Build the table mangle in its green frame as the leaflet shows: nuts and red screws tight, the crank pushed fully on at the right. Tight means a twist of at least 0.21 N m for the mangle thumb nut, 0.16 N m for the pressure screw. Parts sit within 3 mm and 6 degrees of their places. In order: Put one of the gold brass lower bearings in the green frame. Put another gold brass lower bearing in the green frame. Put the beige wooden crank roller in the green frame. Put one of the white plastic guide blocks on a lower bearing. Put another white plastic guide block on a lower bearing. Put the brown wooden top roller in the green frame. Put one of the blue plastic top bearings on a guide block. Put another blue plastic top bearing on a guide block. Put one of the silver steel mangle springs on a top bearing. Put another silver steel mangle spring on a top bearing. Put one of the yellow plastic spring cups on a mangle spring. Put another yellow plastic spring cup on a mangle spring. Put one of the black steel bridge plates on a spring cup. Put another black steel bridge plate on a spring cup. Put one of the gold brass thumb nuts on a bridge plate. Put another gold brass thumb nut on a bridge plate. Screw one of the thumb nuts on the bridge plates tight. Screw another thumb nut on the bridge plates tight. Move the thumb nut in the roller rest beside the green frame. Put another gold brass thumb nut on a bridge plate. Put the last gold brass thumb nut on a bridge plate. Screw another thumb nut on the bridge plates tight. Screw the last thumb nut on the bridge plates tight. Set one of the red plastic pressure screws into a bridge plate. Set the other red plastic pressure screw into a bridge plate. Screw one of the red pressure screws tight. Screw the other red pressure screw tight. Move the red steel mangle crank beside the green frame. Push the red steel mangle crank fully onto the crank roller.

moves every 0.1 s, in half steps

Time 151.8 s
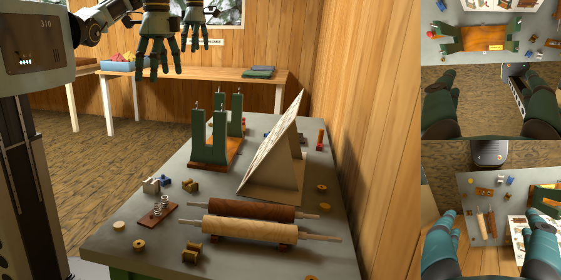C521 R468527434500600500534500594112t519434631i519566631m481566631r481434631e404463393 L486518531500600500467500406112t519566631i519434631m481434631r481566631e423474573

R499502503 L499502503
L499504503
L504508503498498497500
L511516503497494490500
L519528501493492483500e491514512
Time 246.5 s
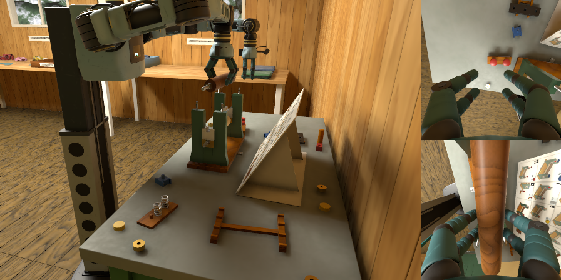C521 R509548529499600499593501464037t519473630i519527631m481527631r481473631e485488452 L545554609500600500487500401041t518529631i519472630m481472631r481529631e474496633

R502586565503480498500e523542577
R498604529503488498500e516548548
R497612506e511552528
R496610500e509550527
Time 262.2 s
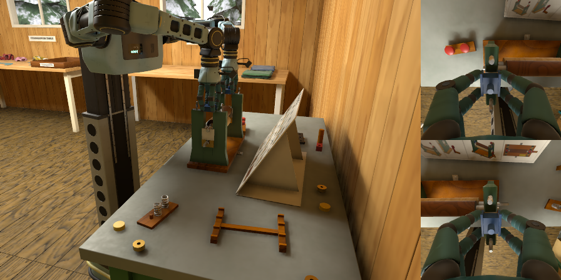C521 R498564500500600501471501404027t518479630i519522631m481522631r481479630e435494456 L520564572500600500471500404027t518521630i519478630m481478630r481521630e510500645

R497552499 L497552499
R499564498 L499562498
R499568498i499473489m499473489r499526489 L499566498
R499558498 L500556500
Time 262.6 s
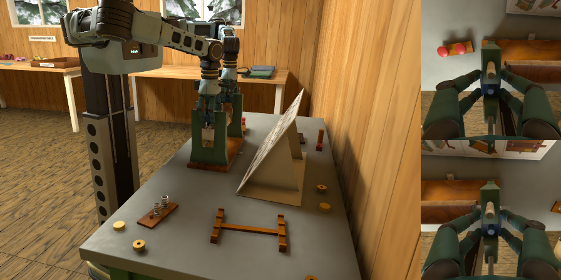C521 R498575500499600501471500404027t518479630i519522631m481522631r481479630e436499457 L520575572500600500471500404027t518521630i519478630m481478630r481521630e511503644

R499544498 L500542500
R499524498 L500524500
R499512498
hold
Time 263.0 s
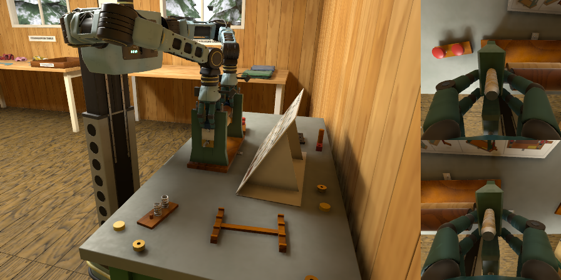C521 R498579500500600501471501404027t518479630i519522631m481522631r481479630e437501457 L520579572500600500471500404027t518521630i519478630m481478630r481521630e511504643

Rt501516494i499473488m499473488r499526488
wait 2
Rt500508498i499486496m499486496r499514496 Lt500490497i500518494m500517494r500483494
R501500497t499500500i500500501m500501500r500501500 Lt500499500i500499500m500501500r500501500
Rt499498500i500502500m500502500r500498500 L501500497t500502500i500498500m500498500r500502500
R499494498t500496500i500504500m500504500r500496500 L501492497t500504500i500496500m500496500r500504500
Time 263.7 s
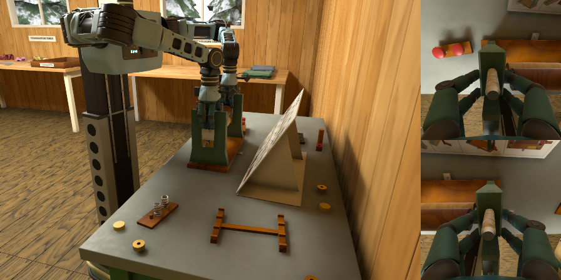C521 R498579500500600501471501404031t518477631i519524631m481524631r481477631e437501457 L520579572500600500471500404030t518523630i519477630m481477631r481524631e511504643

R499476498t500496500i500504500m500504500r500496500 L499464498e491486512
R497450499i500503500m500503500 L497430499e487478519
R495426498 L495396498i500498500m500498500r500502500e486468520
R495410498t500498500i500502500m500501500r500498500e498456505 L492380498t500501500i500498500m500498500r500502500
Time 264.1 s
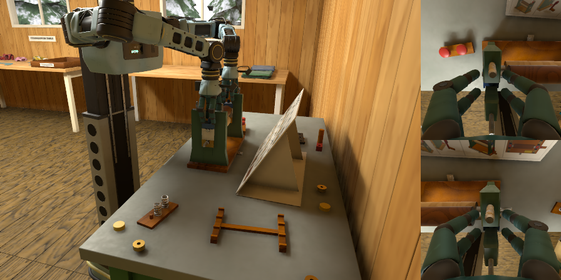C521 R499573499500600501471501404038t518473631i519527631m481527631r481474631e436498457 L521570572500600500471500404036t518526630i519474630m481474630r481526631e510501645

R495402498500498500500m500501500 L487378493500512500500t500502501
R496400497500494500500 L475392484503526501500
R492412493500486500500r500499500 L441428464503546501500i500499501m500499501
R481426483500476500500 L405468441503562501500
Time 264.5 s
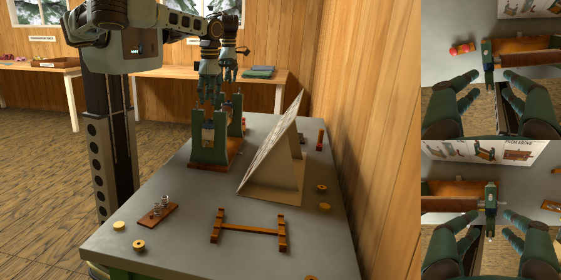C521 R498556499500600501474501404040t518472631i519528631m481528631r481472631e433490456 L517551569501600500459500409039t518528631i519472631m481472631r481528631e510495644

R461452463500464500500 L376506423501578502500
R437478441500454500500 L362534415501588502500
R423502424498446501500 L361556416501594502500r500501500
R415520419498444501500 L364574418499596503500
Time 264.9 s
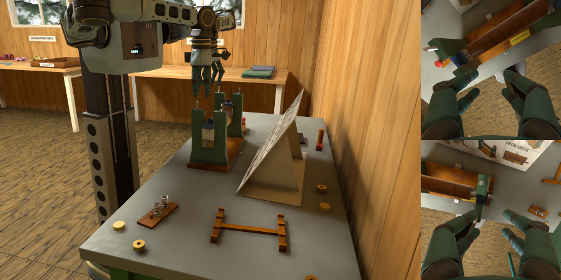C521 R490550491501600500498501400040t518472631i519528631m481528631r481472631e423489449 L496555556501600501422502438040t518528631i519472631m481472631r481528631e517493626

R423528429499452503500 L377598429499594503500e524528376
R438526443499464503500 L396618442497588504500
R462518466 L427622461497572502500
R481510483500490500500 L455612477497556502500
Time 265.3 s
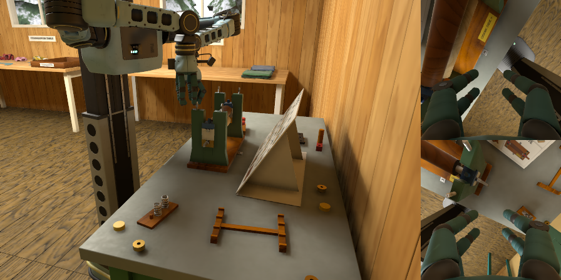C521 R480554481500600500521500402040t518472631i519528631m481528631r481472631e411492443 L479572546501600501401501484040t518528631i519472631m481472631r481528631e520499604

L476576490497534502500
hold
R496502500
hold
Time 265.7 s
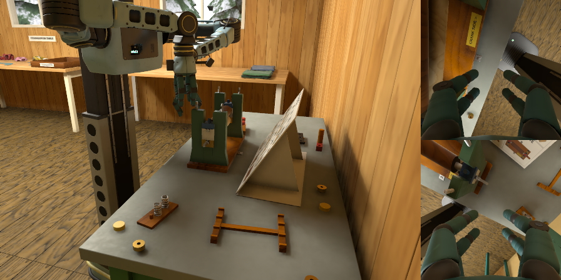C521 R479554480500600500523500403040t518472631i519528631m481528631r481472631e410493443 L476582545500600500400500499040t518528631i519472631m481472631r481528631e520504600

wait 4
L499502498
hold
hold
hold
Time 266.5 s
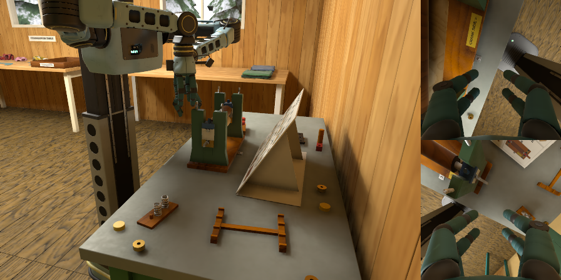C521 R479554480500600500523500403040t518472631i519528631m481528631r481472631e410493443 L476582544500600500400500499040t518528631i519472631m481472631r481528631e520504600

hold
B500495500
B501485500
B501474499
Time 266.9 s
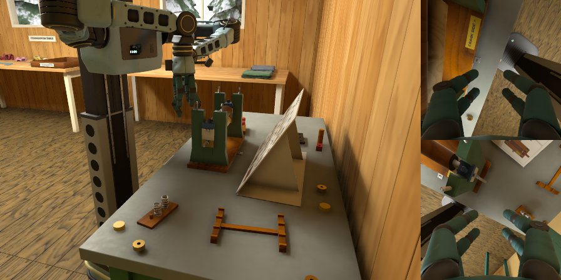C521 R478554478500600500523500403040t518472631i519528631m481528631r481472631e409493441 L475582542500600499400500499040t518528631i519472631m481472631r481528631e519504598

B501463499
B501454499
B502447499
B502442499
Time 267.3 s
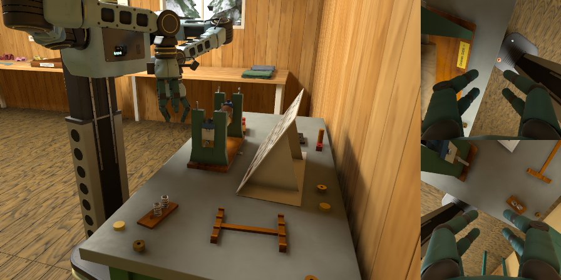C521 R468554462500600500522500402040t518472631i519528631m481528631r481472631e399493425 L466582526500600500400500499040t518528631i519472631m481472631r481528631e510504581

B502438499
B502436499
B502437498
B502439499
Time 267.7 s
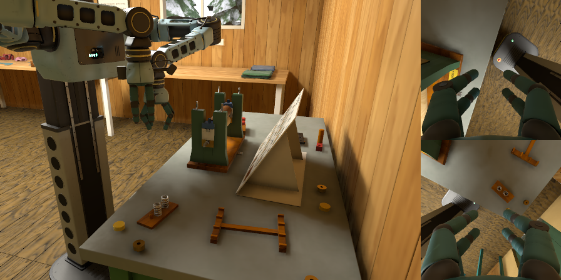C521 R453554436501600500522500402040t518472631i519528631m481528631r481472631e386493402 L451582500500600500400500499040t518528631i519472631m481472631r481528631e497504558

B502442499
B502448499
B502457499
B502466500
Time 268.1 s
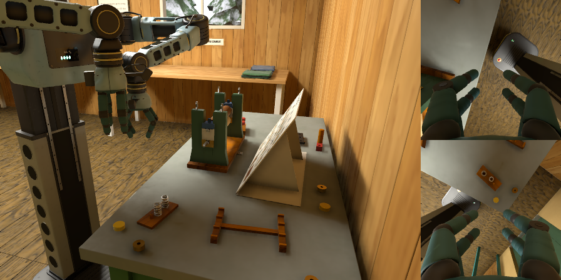C521 R442554417501600501522500402040t518472631i519528631m481528631r481472631e376493383 L441582481500600500400500500040t518528631i519472631m481472631r481528631e487504540

B501476500
B500487500
hold
hold
